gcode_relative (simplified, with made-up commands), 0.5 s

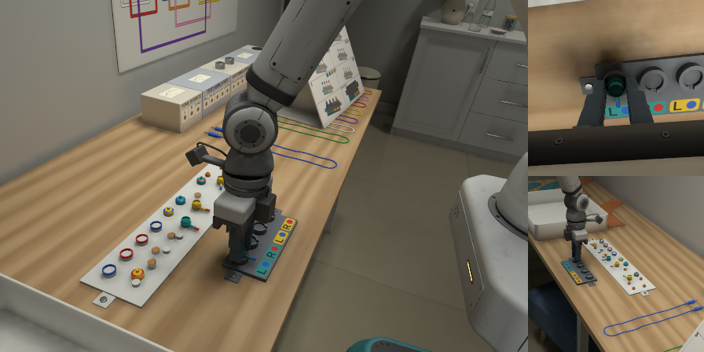R 509 143 32, -1 0 -100, -10 -99 0, 22. Base. Camera 375 597 464, 20 -83 -52, -95 -29 10

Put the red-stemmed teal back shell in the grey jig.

G91 G1 X5.6 Y-1.5 Z13.5 A0.0 B0.0 C-1.3 S27.1
